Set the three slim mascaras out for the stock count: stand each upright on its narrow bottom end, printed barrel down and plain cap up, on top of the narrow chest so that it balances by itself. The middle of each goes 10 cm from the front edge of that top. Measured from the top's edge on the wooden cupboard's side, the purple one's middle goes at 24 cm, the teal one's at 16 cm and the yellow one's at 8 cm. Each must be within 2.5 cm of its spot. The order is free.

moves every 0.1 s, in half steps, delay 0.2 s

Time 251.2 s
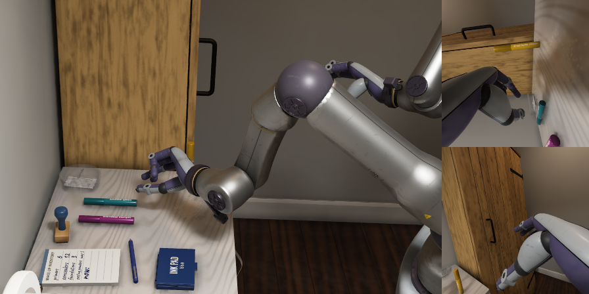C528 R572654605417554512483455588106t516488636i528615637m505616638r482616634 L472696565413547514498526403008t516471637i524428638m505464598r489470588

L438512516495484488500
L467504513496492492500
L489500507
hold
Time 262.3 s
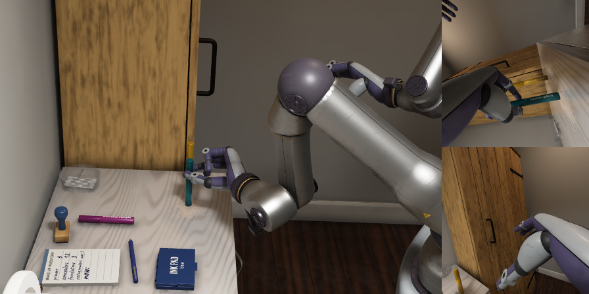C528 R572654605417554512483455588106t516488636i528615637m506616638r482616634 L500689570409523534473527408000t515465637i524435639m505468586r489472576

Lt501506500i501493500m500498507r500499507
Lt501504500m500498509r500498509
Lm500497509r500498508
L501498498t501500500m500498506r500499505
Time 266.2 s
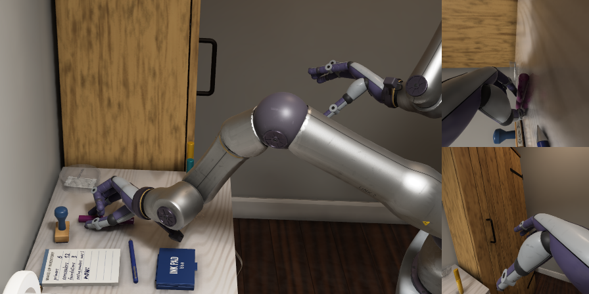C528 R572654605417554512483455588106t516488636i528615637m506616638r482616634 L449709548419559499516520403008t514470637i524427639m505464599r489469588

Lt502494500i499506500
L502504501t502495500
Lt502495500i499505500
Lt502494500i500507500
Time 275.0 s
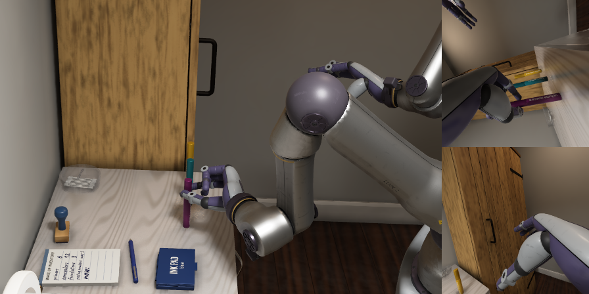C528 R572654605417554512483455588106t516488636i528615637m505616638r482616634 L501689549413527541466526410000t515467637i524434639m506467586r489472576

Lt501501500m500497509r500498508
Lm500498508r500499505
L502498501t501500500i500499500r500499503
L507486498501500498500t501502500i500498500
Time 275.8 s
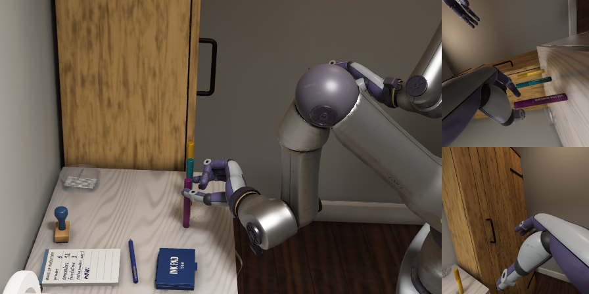C528 R572654605417554512483455588106t516488636i528615637m506616638r482616634 L502684548413530540467525409012t517473637i525426638m505464598r489469588

L504416487486496471500
L507428483486494471500
L509442484488494471500
L511462487491496476500
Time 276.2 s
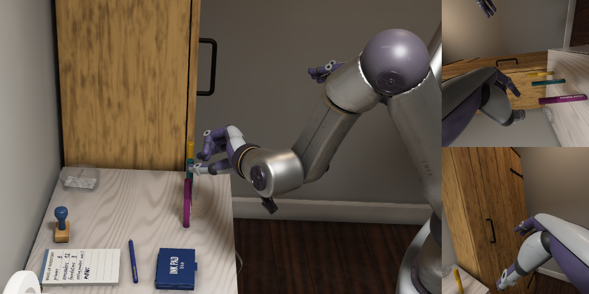C528 R572654605417554512483455588106t516488636i528615637m505616638r482616634 L504667545420550534475523406012t517473637i525425638m506463599r489469588

L509476486491498482500
L505488491495498490500
hold
hold
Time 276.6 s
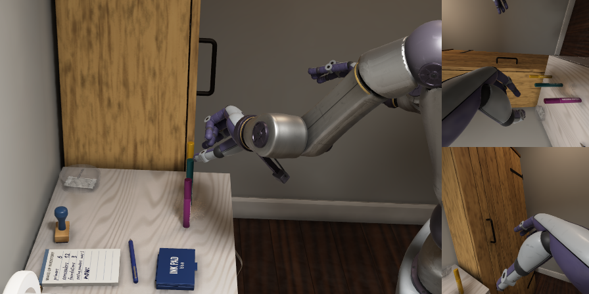C528 R572654605417554512483455588106t516488636i528615637m506616638r482616634 L506660542428564527481519404012t517473637i525425638m505463599r489469588

hold
hold
hold
hold
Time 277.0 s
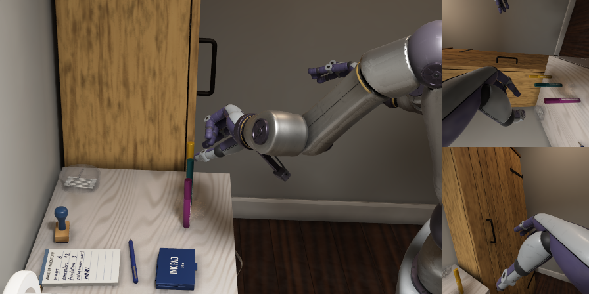C528 R572654605417554512483455588106t516488636i528615637m506616638r482616634 L506660542428564527481520404012t517473637i525425638m506463599r489469588

hold
hold
hold
hold
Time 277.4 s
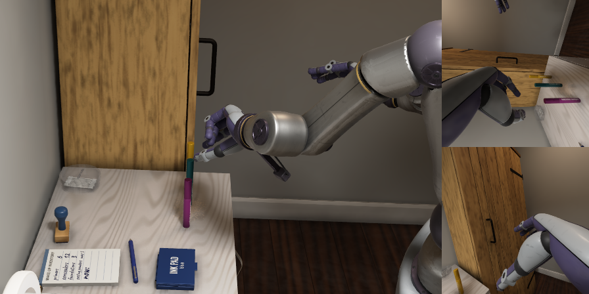C528 R572654605417554512483455588106t516488636i528615637m505616638r482616634 L506660542428564527481520404012t517473637i525425638m505463599r489469588

done
